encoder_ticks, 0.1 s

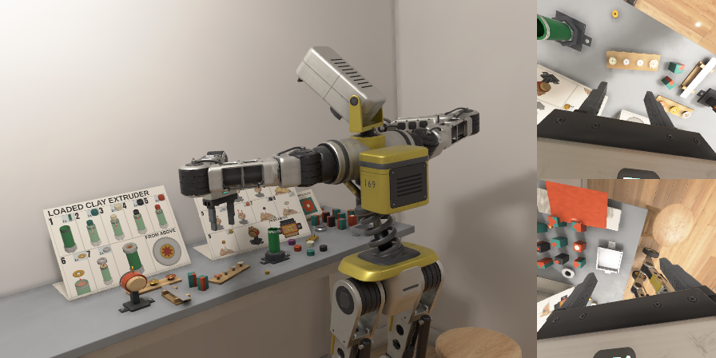R joints 128 79 -124 124 -83 89 -80, 340 -330 195, 0 0 -100, -84 -54 0, 110. L joints 92 77 -92 117 91 -90 57, 370 339 166, 0 0 -100, -30 95 0, 65. Torso joints 468. Base. Camera -1178 1025 645, 85 -48 -20, -50 -86 -8
3502,2946,634,3458,1105,3056,1140,110,3097,2923,1003,3374,3081,1021,2697,65,468,0,0,2048

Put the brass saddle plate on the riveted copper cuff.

3502,2946,634,3458,1105,3056,1140,110,3085,2828,1017,3385,3082,1026,2820,65,468,0,0,2048
